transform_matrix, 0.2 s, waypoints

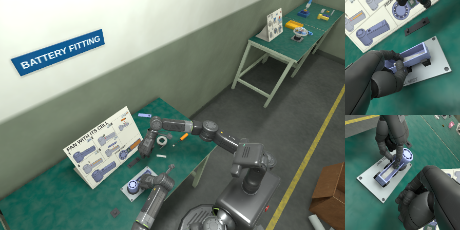R 565 121 106, 0 -1 -100, -23 97 -1, 0, tips 21 44 81, 18 46 124, 6 44 74, -10 40 66, -23 39 60. L 447 220 53, -1 0 -100, -97 -23 1, 0, tips 33 -78 95, 29 -110 121, 5 -40 64, -10 -38 59, -22 -37 54. Base. Camera 94 526 1177, 42 -52 -74, -72 -69 8
right matrix: -0.974 -0.228 0.004 0.565 -0.228 0.974 -0.008 0.121 -0.002 -0.009 -1.000 0.106; gripper: 0.000; thumb: 0.021 0.044 0.081; index: 0.018 0.046 0.124; middle: 0.006 0.044 0.074; ring: -0.010 0.040 0.066; little: -0.023 0.039 0.060
left matrix: 0.234 -0.972 -0.014 0.447 -0.972 -0.234 -0.003 0.220 -0.001 0.014 -1.000 0.053; gripper: 0.000; thumb: 0.033 -0.078 0.095; index: 0.029 -0.110 0.121; middle: 0.005 -0.040 0.064; ring: -0.010 -0.038 0.059; little: -0.022 -0.037 0.054
base: 0.000 0.000 0.000

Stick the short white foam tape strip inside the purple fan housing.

right matrix: -0.974 -0.228 0.004 0.565 -0.228 0.974 -0.009 0.121 -0.002 -0.009 -1.000 0.106; thumb: 0.021 0.045 0.081; index: 0.017 0.048 0.125; little: -0.022 0.039 0.061
left matrix: 0.234 -0.972 -0.014 0.447 -0.972 -0.234 -0.003 0.221 -0.001 0.014 -1.000 0.053; thumb: 0.033 -0.079 0.095; index: 0.028 -0.110 0.122; middle: 0.005 -0.041 0.064; little: -0.022 -0.037 0.055
